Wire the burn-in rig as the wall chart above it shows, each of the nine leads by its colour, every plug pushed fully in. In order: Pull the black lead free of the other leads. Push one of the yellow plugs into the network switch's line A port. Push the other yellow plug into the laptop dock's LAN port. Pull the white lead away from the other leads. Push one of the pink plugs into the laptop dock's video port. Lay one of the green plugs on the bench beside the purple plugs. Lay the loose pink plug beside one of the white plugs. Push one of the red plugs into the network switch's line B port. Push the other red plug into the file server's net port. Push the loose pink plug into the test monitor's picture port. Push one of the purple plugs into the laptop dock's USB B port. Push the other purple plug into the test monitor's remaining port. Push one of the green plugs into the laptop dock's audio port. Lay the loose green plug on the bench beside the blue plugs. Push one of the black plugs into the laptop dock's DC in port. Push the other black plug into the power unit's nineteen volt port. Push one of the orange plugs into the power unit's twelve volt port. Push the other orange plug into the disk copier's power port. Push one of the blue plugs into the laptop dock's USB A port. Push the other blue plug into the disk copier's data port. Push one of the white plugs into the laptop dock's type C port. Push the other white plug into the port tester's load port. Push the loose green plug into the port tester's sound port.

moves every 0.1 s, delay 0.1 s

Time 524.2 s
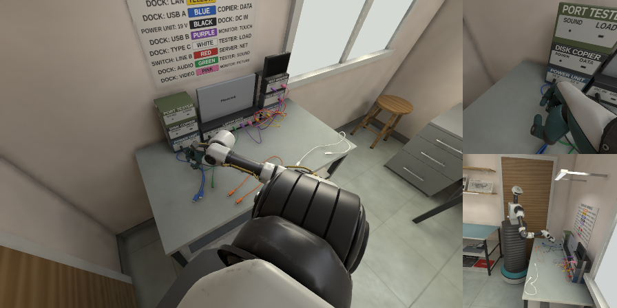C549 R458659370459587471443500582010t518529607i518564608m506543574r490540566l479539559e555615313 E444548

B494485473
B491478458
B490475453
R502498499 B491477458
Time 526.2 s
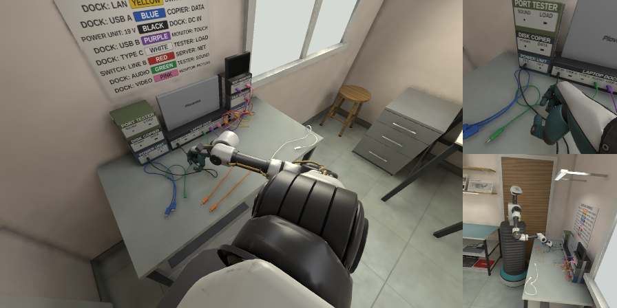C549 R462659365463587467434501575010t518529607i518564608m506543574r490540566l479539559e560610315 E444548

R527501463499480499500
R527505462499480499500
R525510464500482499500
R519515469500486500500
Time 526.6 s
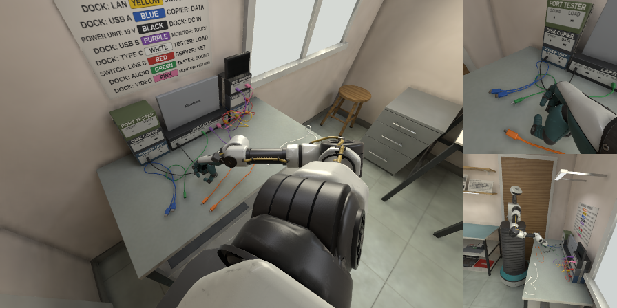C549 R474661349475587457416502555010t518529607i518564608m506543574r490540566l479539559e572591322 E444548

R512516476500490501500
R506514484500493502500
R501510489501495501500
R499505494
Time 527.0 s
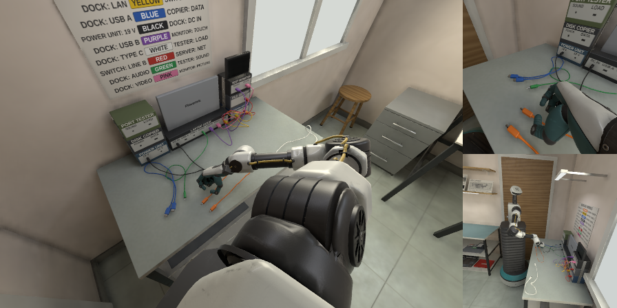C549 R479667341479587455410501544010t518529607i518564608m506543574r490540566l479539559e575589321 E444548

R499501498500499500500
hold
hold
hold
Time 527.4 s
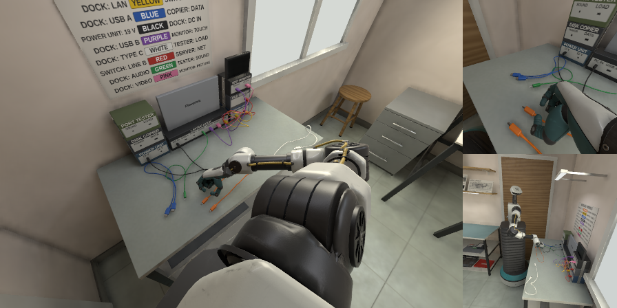C549 R479669340479587455409500542010t518529607i518564608m506543574r490540566l479539559e575591320 E444548

hold
R498499500
hold
hold
hold
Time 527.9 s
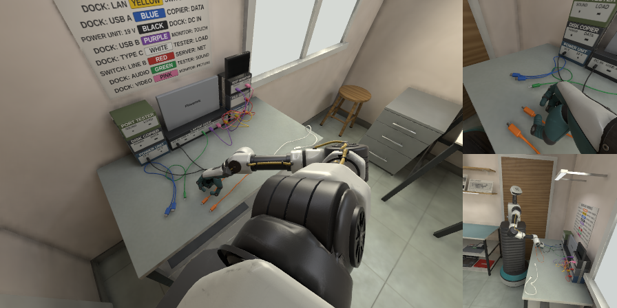C549 R479669340479587455409500542010t518529607i518564608m506543574r490540566l479539559e575592319 E444548

R495506491500506500500
R492511484500511500500
R493512485500509500500
R496510492500505500500
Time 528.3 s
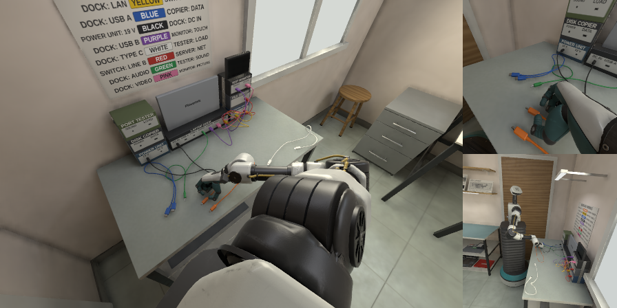C549 R477672336475587457413500550010t518529607i518564608m506543574r490540566l479539559e576599312 E444548

R498509497
R499506499
R499503500
Rt499500500
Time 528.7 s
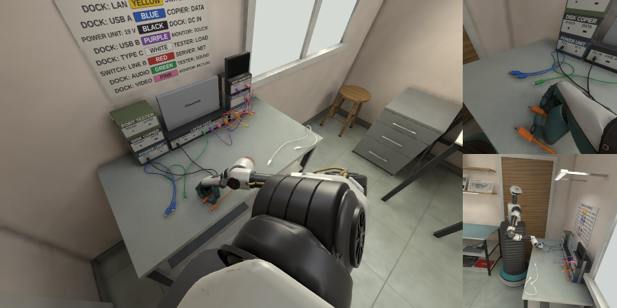C549 R476675336474587457415500552010t518529606i518564608m506543574r490540566l479539559e575605307 E444548

hold
hold
hold
Rt500505500i500495500
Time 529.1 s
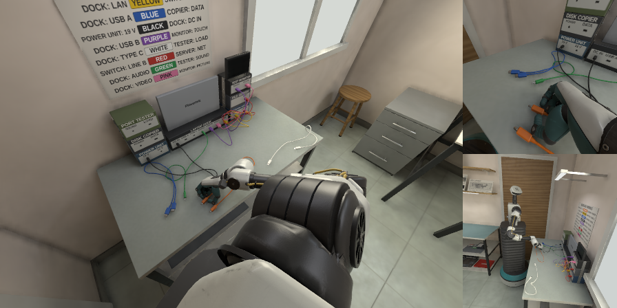C549 R476676336474587457415500552010t517529606i518564608m506543574r490540566l479539559e574606306 E444548

hold
Ri500495500
Rt500502500i501495500
Ri501495500
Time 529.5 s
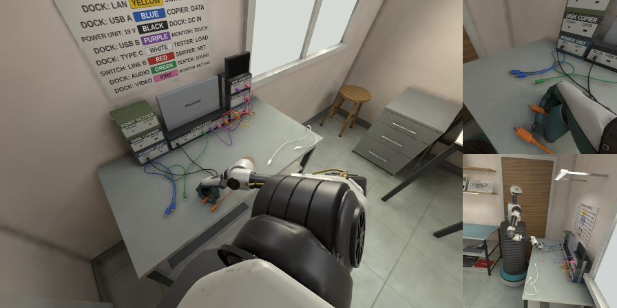C549 R476676336474587457415500552003t517534607i518560608m506543574r490540566l479539559e574605306 E444548

R499499499t501501498i501496497r500500499
Rt501510494i502490493m500500497r500500497l500501498
Rt502517489i503484488l501500497
Rt502519489i503483488m500500497r500500497l501500497
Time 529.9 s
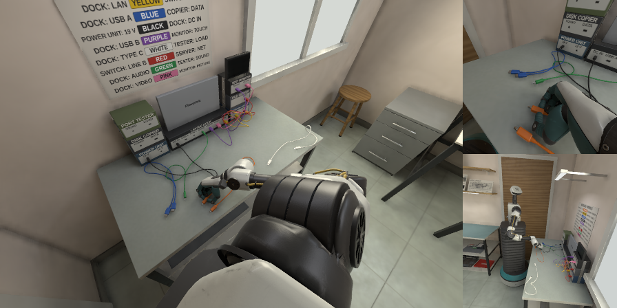C549 R476676335474587457415500552001t518534606i519557607m506543572r490540564l479539558e574606306 E444548

Rt503521488i504481487m500500497r500500497l501500498
Rm500500497r500500497l500500498
R499497499i504480487m500500497r500500497l500500498
R499495499m500500497r500501497l500500498
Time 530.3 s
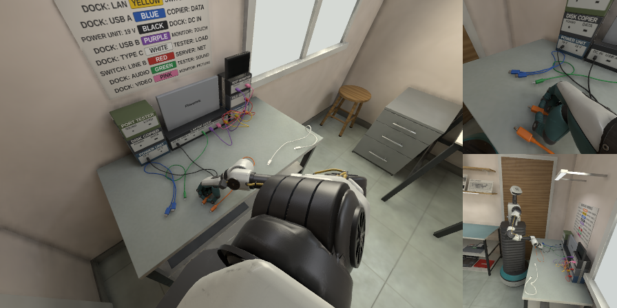C549 R476676335474587457415500552001t518535606i518557608m506544569r490540561l479539555e574606306 E444548

R499492500
R499491500i505480486m500500497r500501497l500501498
R499493499
hold
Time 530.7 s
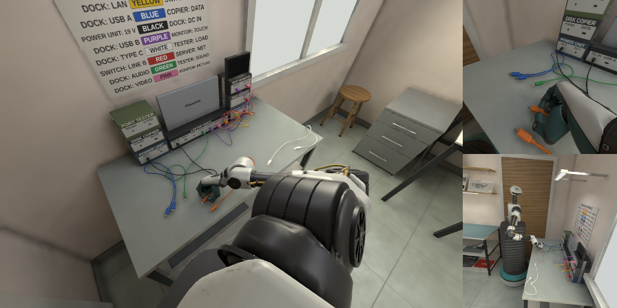C549 R476673336474587457415500552001t518535606i518557609m507544565r490541558l479540552e575603308 E444548

Ri505480485m500501498r500501499l500501499
hold
R498498500
R498492501499501500500
R497483502498503500500
R494472503496506500500
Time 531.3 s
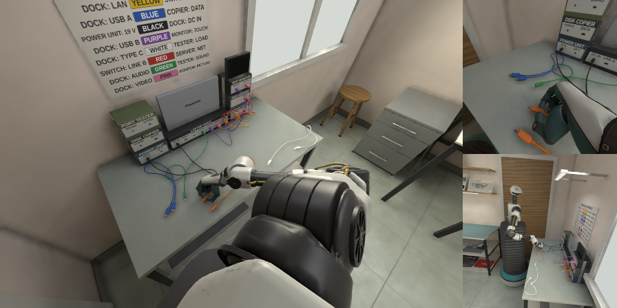C549 R476672336474586457415500553001t518535606i518557609m507545563r490542556l478541551e576601310 E444548

R490463505494508501500
R483458509493510502500
R478457513491512503500
R474461517491516504500
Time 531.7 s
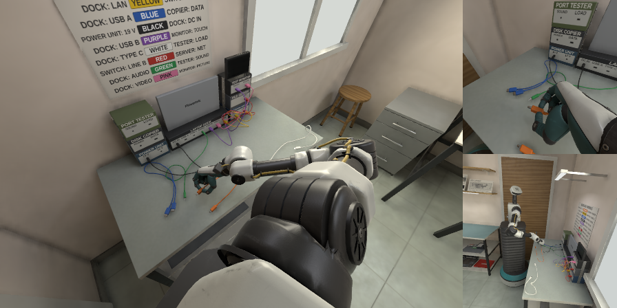C549 R472658338468583454421504562001t518535606i518557609m507545563r490542556l478541551e577586321 E444548

R473468520491521504500
R474476522492525505500
R475483523494527505500
R476490523495527504500
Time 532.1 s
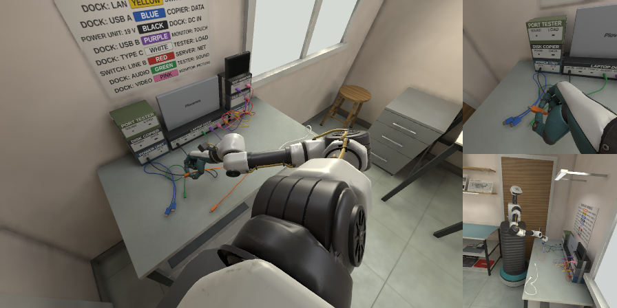C549 R461644347450574456441508581001t518535606i518557609m507545563r490542556l478541551e574588322 E444548

R476494523495527502500
R476498523496527500500
R475501523496527500500
R475503523495527499500
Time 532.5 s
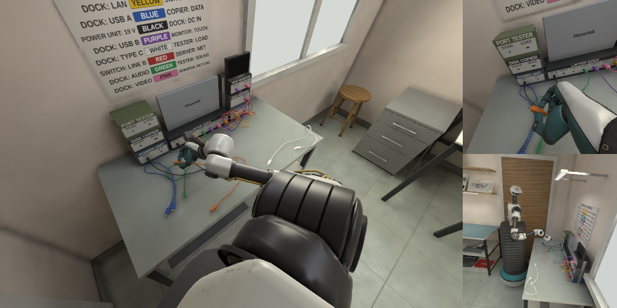C549 R451641358433570474476513596001t518535606i518557609m507545563r490542556l478541551e559616308 E444548

R475505522495527497500
R475508522495527496500
R475511522494527495500
R475515522494526494500
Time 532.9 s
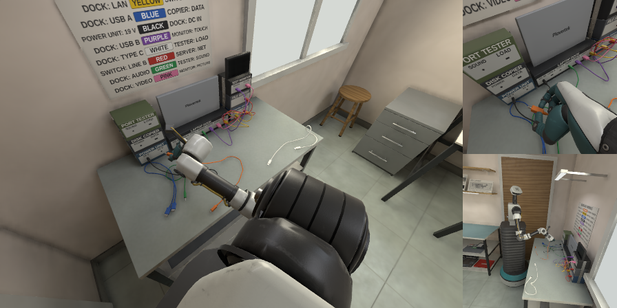C549 R441643369429570496515521597001t518535606i518557609m507545563r490542556l478541551e529631297 E444548

R475520522494525493500
R476526521495524493500
R477531520495523493500
R480533518495520494500
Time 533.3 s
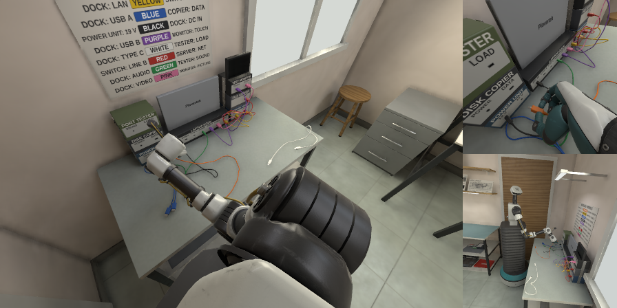C549 R431651380437576514550526583001t518535606i518557609m507545563r490542556l478541551e503629295 E444548

R483532515496517494500
R488527511497514495500
R492520506498510497500
R496512503498506498500
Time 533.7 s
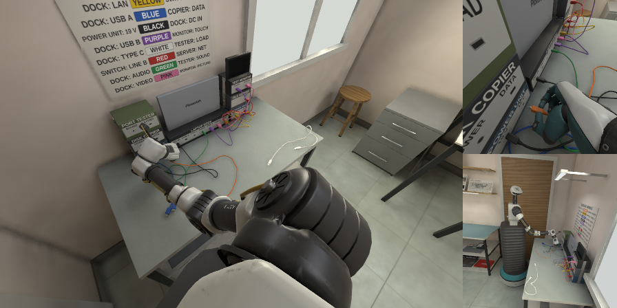C549 R424665387448582524571526565001t518535606i518557609m507545563r490542556l478541551e486620300 E444548

hold
hold
hold
hold
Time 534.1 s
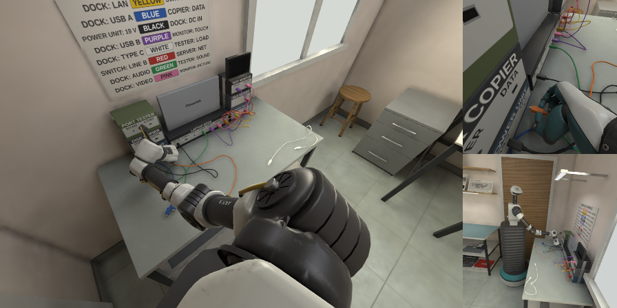C549 R423668389451583526575526561001t518535606i518557609m507545563r490542556l478541551e482617301 E444548

hold
hold
R501498498
hold
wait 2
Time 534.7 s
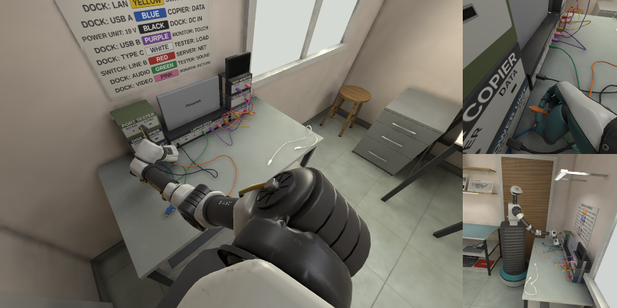C549 R423668388451583526575526561001t518535606i518557609m507545563r490542556l478541551e482618301 E444548

R500498502
R499498504
R498498505501501500500
R497498503
R497498502
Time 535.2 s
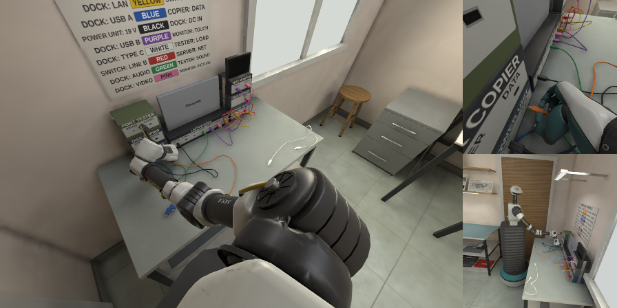C549 R423669390451583526575525561001t518535606i518557609m507545563r490542556l478541551e481616302 E444548

R497497502
hold
hold
hold
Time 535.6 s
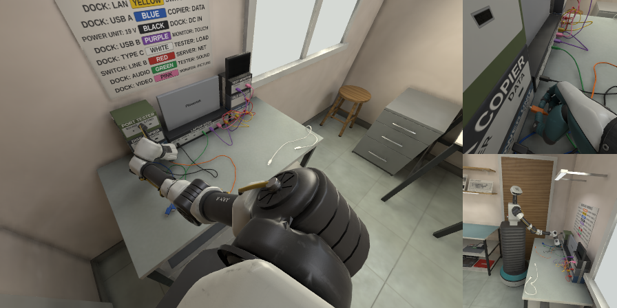C549 R422669391451583526576525560001t518535606i518557609m507545563r490542556l478541551e480615304 E444548

R498497503
R497497505
R495496507
R493495508
